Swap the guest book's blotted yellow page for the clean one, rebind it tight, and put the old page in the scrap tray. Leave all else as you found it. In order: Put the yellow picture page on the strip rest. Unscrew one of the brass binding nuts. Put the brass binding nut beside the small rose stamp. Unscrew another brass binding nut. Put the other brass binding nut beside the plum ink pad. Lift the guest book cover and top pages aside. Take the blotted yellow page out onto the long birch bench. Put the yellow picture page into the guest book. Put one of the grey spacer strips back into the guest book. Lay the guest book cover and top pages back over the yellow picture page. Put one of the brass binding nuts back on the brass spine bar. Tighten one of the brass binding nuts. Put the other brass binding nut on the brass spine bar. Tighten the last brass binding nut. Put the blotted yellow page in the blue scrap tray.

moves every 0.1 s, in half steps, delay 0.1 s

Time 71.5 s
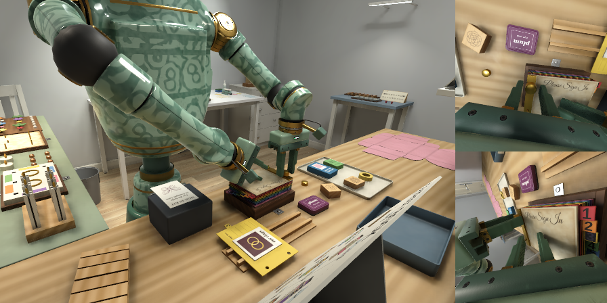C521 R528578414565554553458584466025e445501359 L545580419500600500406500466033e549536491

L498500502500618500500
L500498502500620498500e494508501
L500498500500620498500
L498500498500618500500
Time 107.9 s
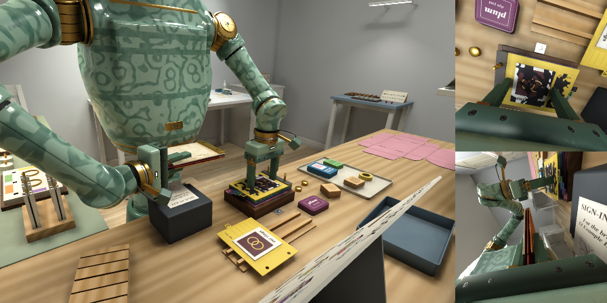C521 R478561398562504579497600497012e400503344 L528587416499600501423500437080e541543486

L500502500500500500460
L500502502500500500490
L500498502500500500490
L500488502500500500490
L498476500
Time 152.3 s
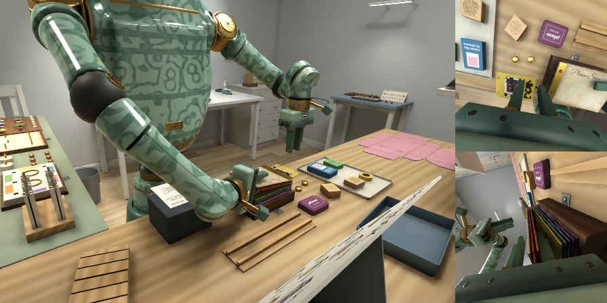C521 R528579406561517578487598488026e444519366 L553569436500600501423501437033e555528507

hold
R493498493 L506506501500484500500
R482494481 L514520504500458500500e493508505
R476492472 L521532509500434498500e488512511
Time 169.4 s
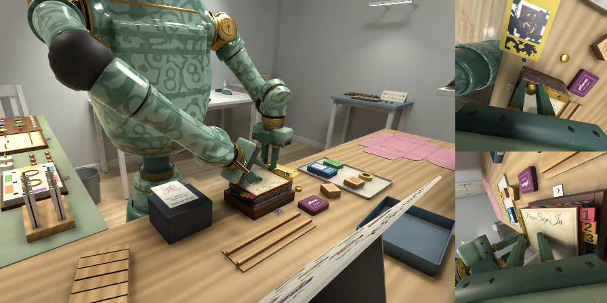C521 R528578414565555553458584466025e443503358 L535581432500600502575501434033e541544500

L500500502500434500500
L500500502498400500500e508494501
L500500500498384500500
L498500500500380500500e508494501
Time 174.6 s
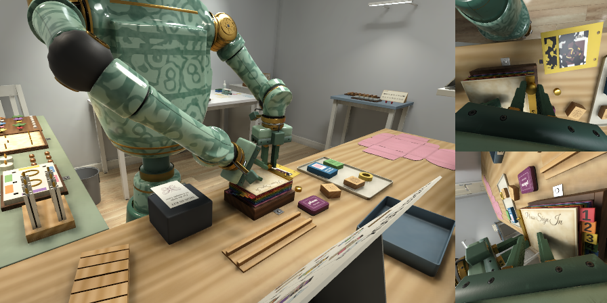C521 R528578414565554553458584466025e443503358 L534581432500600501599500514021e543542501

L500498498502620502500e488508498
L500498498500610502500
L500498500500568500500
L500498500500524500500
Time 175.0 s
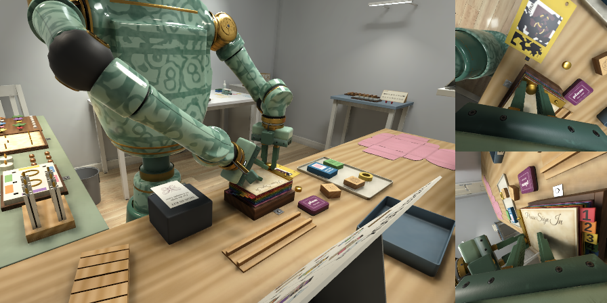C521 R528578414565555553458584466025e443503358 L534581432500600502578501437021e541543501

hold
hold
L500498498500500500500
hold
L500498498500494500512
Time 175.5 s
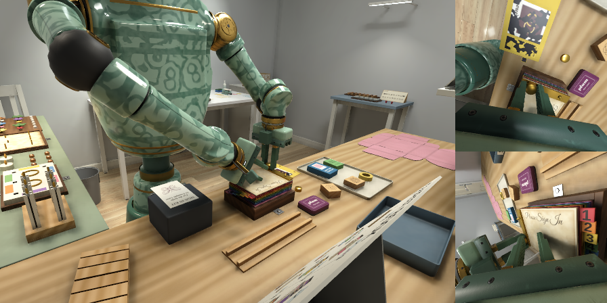C521 R528578414565555553458584466025e443503358 L534581432500600502575501434021e541543501

L500498500500482500500
L500500500500454500500e502502502
L500500500498416500500
L500500500498390498500e508494501
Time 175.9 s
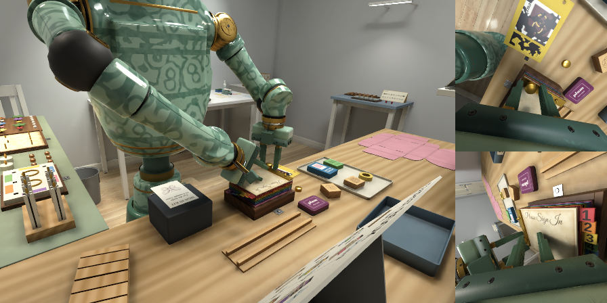C521 R528578414565554553458584466025e443503358 L535581432500600501593501464033e542543501

L500500502500382498500
L500500502500382500500e508492501
L500500500498380500500
L498498500498382498500e508494501
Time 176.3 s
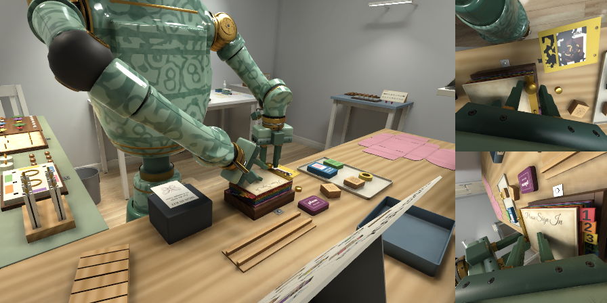C521 R528578414565554553458584466025e443503358 L535581432500600501586500551033e544541501

L498498500500382498500
L500500500500382500500e508492499
L502500500500380500500
L500500502500380500500e506494501
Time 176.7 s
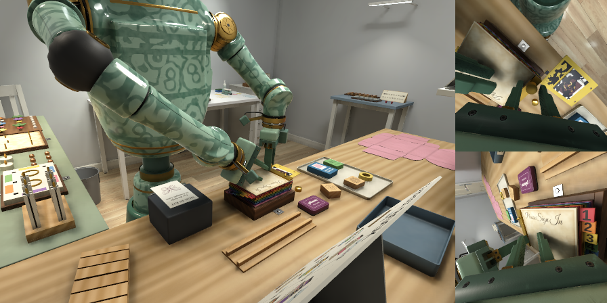C521 R528578414565554553458584466025e443503358 L535581432500600501515499599033e546539501

L500500502500380498500
L498500500500382498500e506496501
L500498500498382498500
L500498500498382498500e506494501
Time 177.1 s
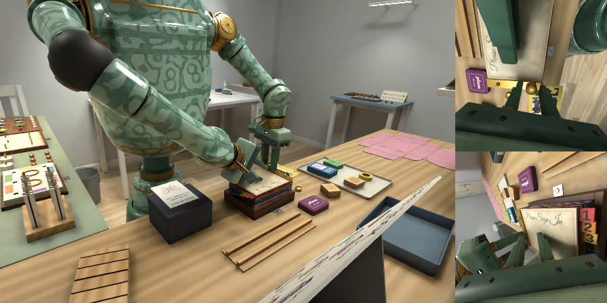C521 R528578414565554553458584466025e443503358 L534581432500600501432499573033e548538501

L500498500500380500500
L500500500500382500500e504496499
L500500500500382500500
L500500500498380498500
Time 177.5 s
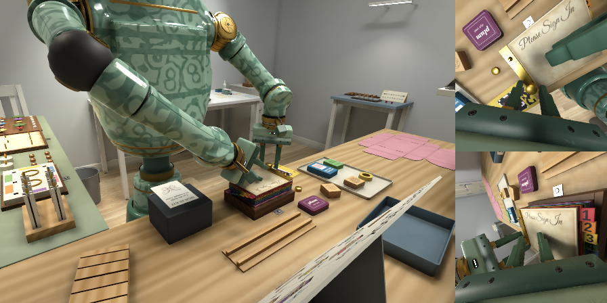C521 R528578414565554553458584466025e443503358 L534581432500600502400500492033e549536501

L500500500498380498500e504496501
L500500500500382500500
L500498502500382500500e504496501
L500498502500380498500
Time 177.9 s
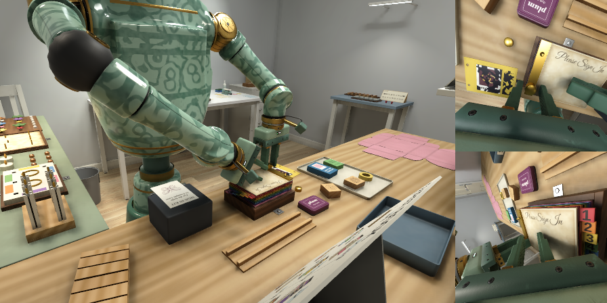C521 R528578414565554553458584466025e443503358 L535581432500600502444501417033e550535501

L498500500498382498500
L500500500498408500500e502498500
L500500500500456500500
hold
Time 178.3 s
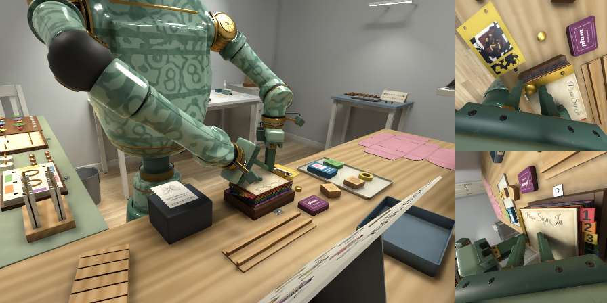C521 R528578414565554553458584466025e443503358 L535581432500600501504501400033e551534501

L500498500
hold
L500500500500506500467
L500500500500518500500
L500500500500546502500
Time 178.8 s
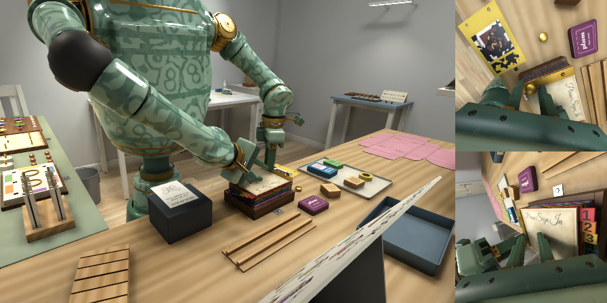C521 R528578414565554553458584466025e443503358 L535581432500600502502502400021e551534501

L500500500500584502500e494504501
L500500500500610500500
L500500500500618500500e492508499
L500500500502618502500
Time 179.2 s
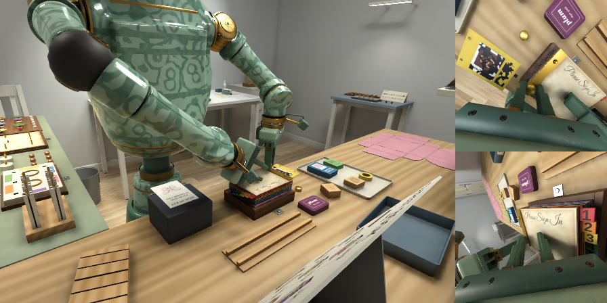C521 R528578414565554553458584466025e443503358 L535581432500600501449501414021e550535501

L500500500502620502500e494506499
L500498500500620502500
L500498500500618502500e494508501
L500498500500618500500
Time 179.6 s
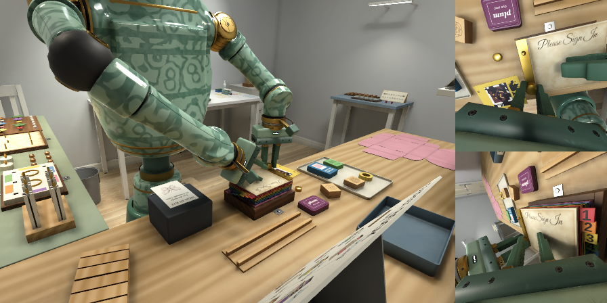C521 R528578414565554553458584466025e443503358 L534581432500600501400500497021e549537501

L500498500500620500500e494506499
L500498500502620502500
L500498500502618502500e492506499
L502498500500618500500
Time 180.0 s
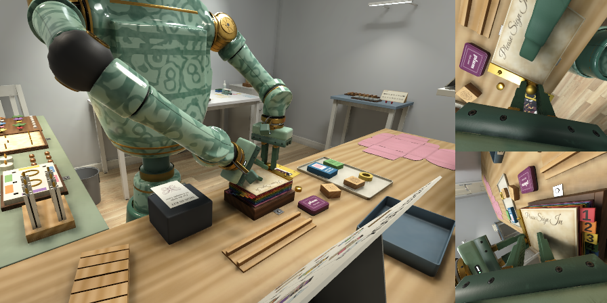C521 R528578414565554553458584466025e443503358 L534581432500600502435499576021e547538501

L502498500500620500500e492508501
L502498500500618500500
L502498500500618502500e494508499
L502498500502620502500
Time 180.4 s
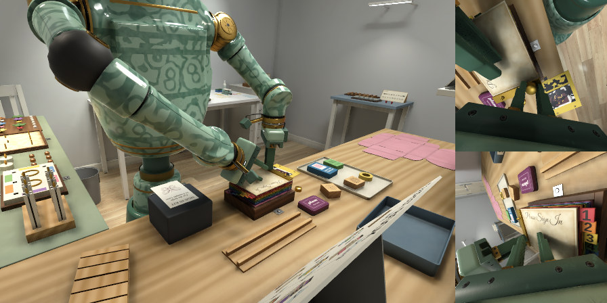C521 R528578414565554553458584466025e443503358 L534581432500600501508499600021e546539501

L502498498500620500500e492508497
L502498498500620500500
L500498498500618500500e488508498
L500498498500618502500
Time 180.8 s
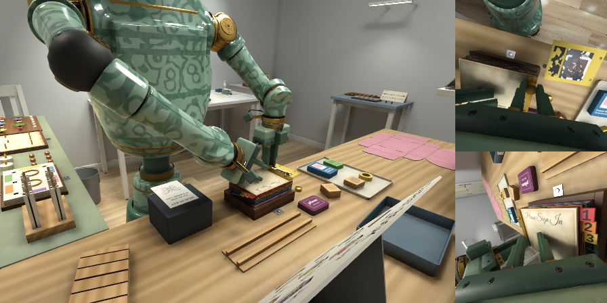C521 R528578414565555553458584466025e443503358 L534581432500600502583499556021e545541501

L500498498500618502500e488510498
L500498498500620502500
L500498498500620502500e488510498
L500498498500592502500
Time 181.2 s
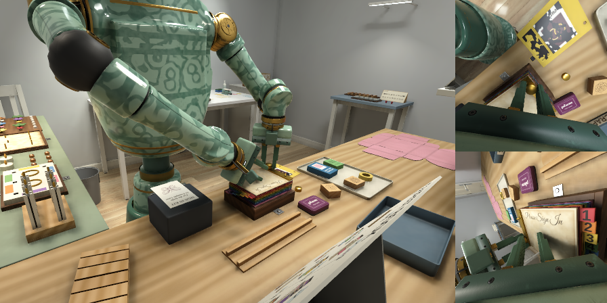C521 R528578414565555553458584466025e443503358 L535581432500600502591501459021e542543501

L500498498500544500500
hold
hold
L500498498500488500512
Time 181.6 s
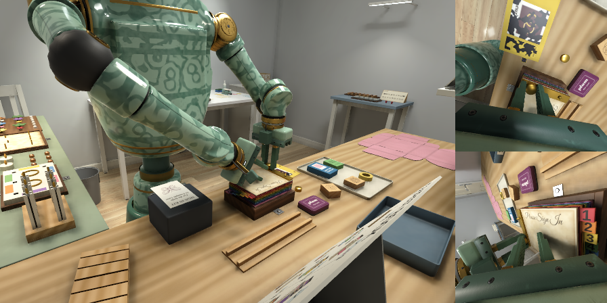C521 R528578414565555553458584466025e443503358 L535581432500600502575501433021e541543501

L500498498500470500500
L498500500500434500500e504496501
L498500500498400500500
L500500500498384498500e510494501
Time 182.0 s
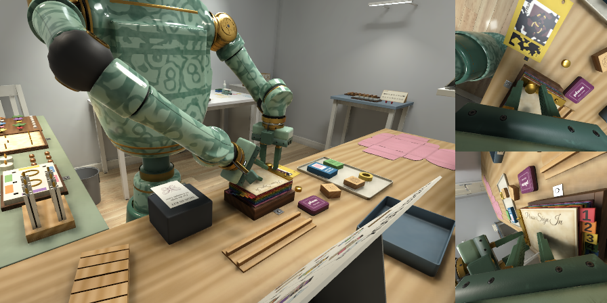C521 R528578414565554553458584466025e443503358 L534581432500600502593501464033e542542501

L500500502500380498500
L500500502500380500500e508492501
L500498500498382500500
L498500500498382498500e506494501
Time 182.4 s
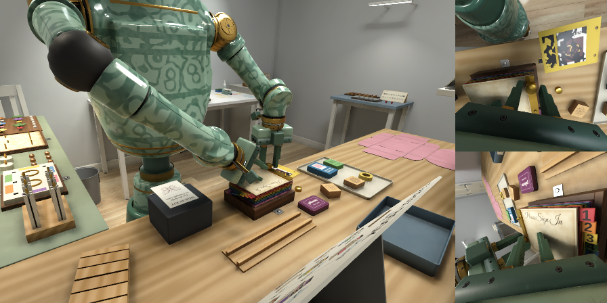C521 R528578414565554553458584466025e443503358 L535581432500600501586500550033e544540501

L500500500500380498500
L500498500500380500500e508492499
L500498500500382500500
L500500500500382500500e506494501
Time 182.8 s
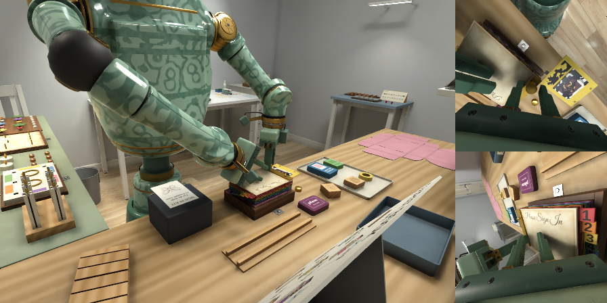C521 R528578414565554553458584466025e443503358 L534581432500600501514499599033e546539501

L500500500500382498500
L500500502500382498500e506496501
L500498500498380498500
L500498500498380498500e506494501
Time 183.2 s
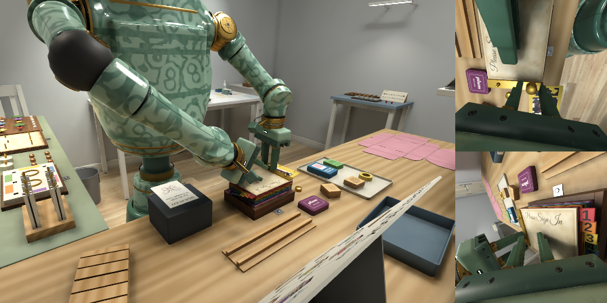C521 R528578414565554553458584466025e443503358 L534581432500600502432499573033e548537501

L500500500500382500500
L500500500500382500500e504496501
L500500500500382498500
L498500500498382498500
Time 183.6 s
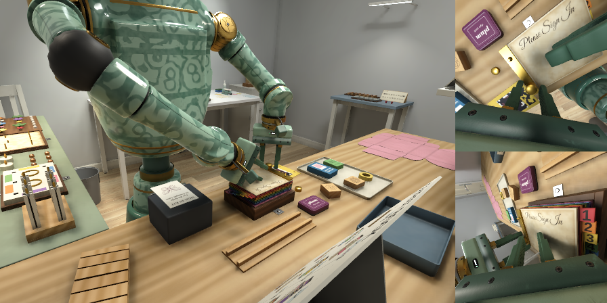C521 R528578414565554553458584466025e443503358 L535581432500600502400500492033e549536501

L500498500498380500500e506496503
L500498502500380500500
L500500502500382500500e504496501
L500500500498382498500
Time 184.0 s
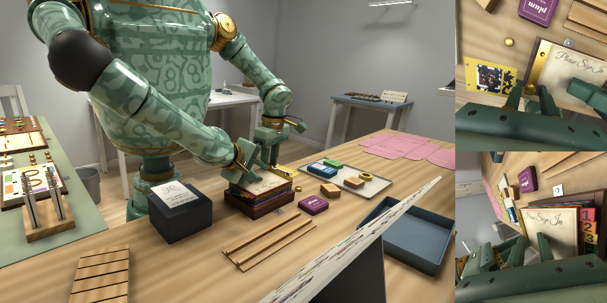C521 R528578414565554553458584466025e443503358 L534581432500600502435501424033e550535501

L500500500498390498500
L500498500500432500500
L500498500500474500500e496502499
L500500500
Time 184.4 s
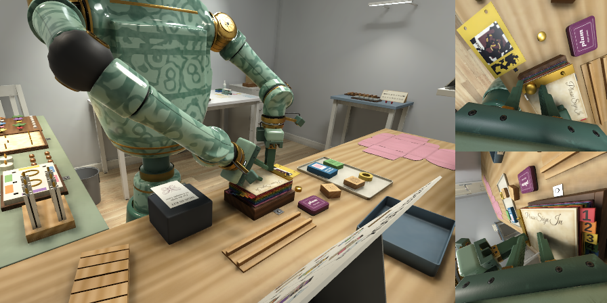C521 R528578414565554553458584466025e443503358 L535581432500600502505502400033e551534501

hold
L500500500500504500467
L500500500500512500500
L500498500500528502500
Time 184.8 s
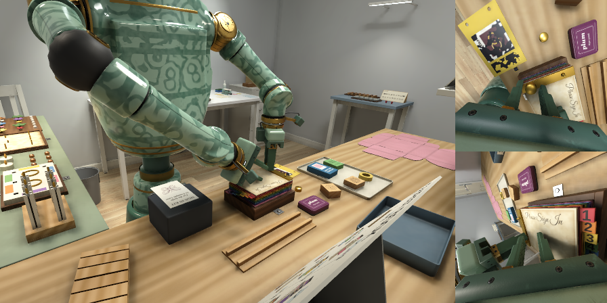C521 R528578414565555553458584466025e443503358 L535581432500600501503501400021e551534501

L500498500500566502500
L500498500500600500500e496506499
L500498500500614500500
L500498500502618502500e494506499
